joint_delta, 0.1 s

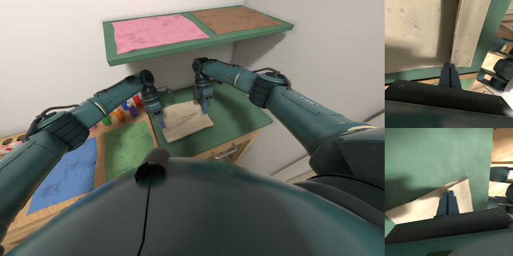R joints 73 15 -81 43 86 -103 -72, 523 -177 833, -43 -2 -90, -89 -16 43, 2. L joints 68 8 -75 51 89 -99 -37, 481 38 833, -44 -14 -89, -88 -14 46, 2. Torso joints 390. Base. Head -13 54. Camera 100 -16 1308, 57 -13 -81, -22 -97 0

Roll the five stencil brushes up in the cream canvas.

R499475496447497496473501 L498490498474497501485501 B500500500
